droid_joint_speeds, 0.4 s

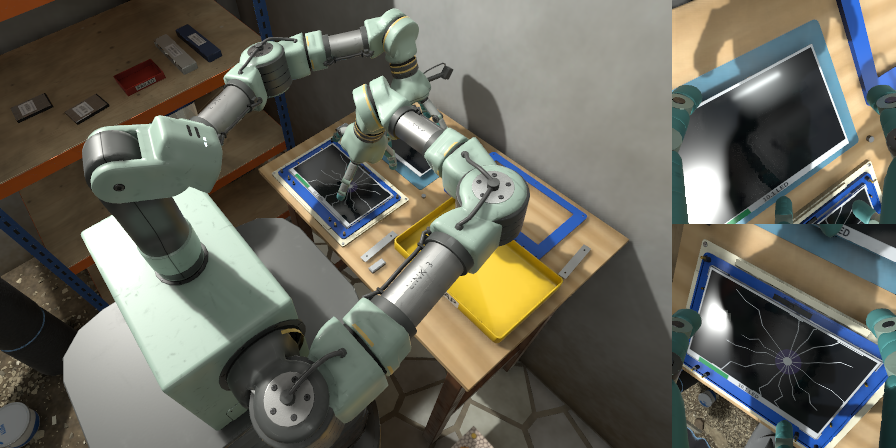R joints 97 -1 -93 89 -108 81 -19, 445 178 892, 3 32 -95, -6 -94 -32, 142, tips 0 -82 147, 71 41 147, -70 41 147. L joints 88 31 -82 62 -108 99 -85, 637 177 873, 3 -37 -93, 8 -92 37, 142, tips 0 82 146, 70 -41 147, -70 -41 147. Torso joints 258. Base. Camera 32 -373 1644, 30 49 -82, 79 -61 -8

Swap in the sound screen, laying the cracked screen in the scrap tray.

[-0.10, -0.21, -0.03, -0.10, -0.11, -0.12, 0.19, 0.00, 0.000, 0.000, 0.000, 0.000, 0.000, 0.000, 0.000, 0.000, 0.000, 0.00, -0.01, 0.00, 0.00, 0.00, 0.00, 0.00, 0.00, 0.000, 0.000, 0.000, 0.000, 0.000, 0.000, 0.000, 0.000, 0.000, 0.000, 0.000, 0.000, 0.000]
